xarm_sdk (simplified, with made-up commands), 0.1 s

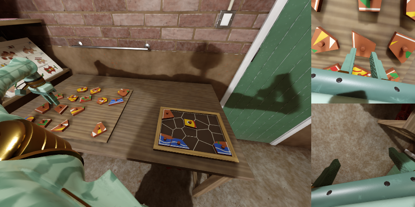R 402 -364 1000, 1 1 -100, 42 91 1, 110. L 183 809 880, 1 0 -100, -38 92 0, 31. Base. Head 37 42. Camera 174 50 1284, 59 45 -67, 60 -80 0
right.set_servo_cartesian([401.8, -364.0, 999.8, 179.5, 0.2, 155.3])
right.set_gripper_position(850)
left.set_servo_cartesian([182.7, 808.8, 879.9, -179.8, 0.7, -157.4])
left.set_gripper_position(243)
base.move(0.0, 0.0, 0.0)
head.move(36.9, 41.9)

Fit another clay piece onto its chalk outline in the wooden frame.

right.set_servo_cartesian([402.0, -364.0, 999.7, 179.5, 0.2, 155.3])
left.set_servo_cartesian([185.4, 810.8, 862.8, -179.8, 0.7, -157.4])
base.move(0.0, 0.1, 0.0)
